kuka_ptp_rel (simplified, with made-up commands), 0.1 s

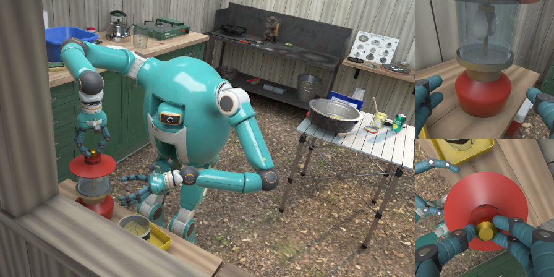R joints 123 39 -88 77 112 -87 92, 524 -22 271, -1 0 -100, 87 -50 0, 19, tips 0 -18 146, 12 18 146, -12 17 146. L joints 27 50 -36 124 -152 21 -73, 458 57 109, 62 -74 -26, -77 -64 0, 108, tips 0 63 146, 12 -62 146, -12 -62 146. Torso joints 446. Base. Camera 1249 728 912, -79 -38 -48, -49 86 13

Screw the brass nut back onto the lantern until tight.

R: PTP_REL {A1 0.50, A2 0.01, A3 -0.92, A4 -0.36, A5 0.96, A6 0.50, A7 10.32}
R: GRIP(3.9)
L: PTP_REL {A1 -0.01, A2 -0.03, A3 0.00, A4 0.02, A5 -0.02, A6 0.06, A7 0.01}
L: GRIP(108.3)
